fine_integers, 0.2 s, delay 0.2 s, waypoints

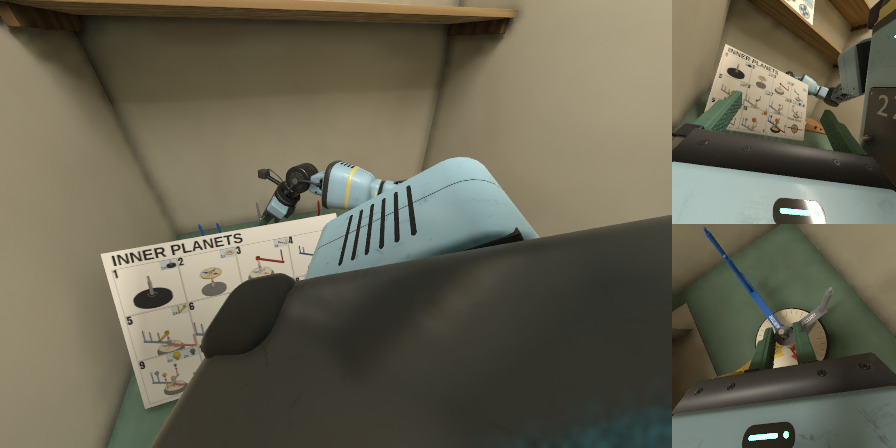R 449 -631 116, 67 7 -74, 11 -99 1, 25. L 289 -1 181, 15 -94 29, -98 -10 18, 110. Base. Head -80 37. Camera 119 -85 551, 14 -79 -59, -98 -18 0
44862,-63143,11602,-28987,-1696,-11186,2544,28947,-130,18055,11398,-8016,13157,11000,0,0,0,-13899,6373

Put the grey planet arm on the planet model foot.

44852,-63142,11344,-28993,-1812,-11081,4544,28909,-250,18017,11400,-8018,13156,11000,-20,-8,-3,-13897,6373
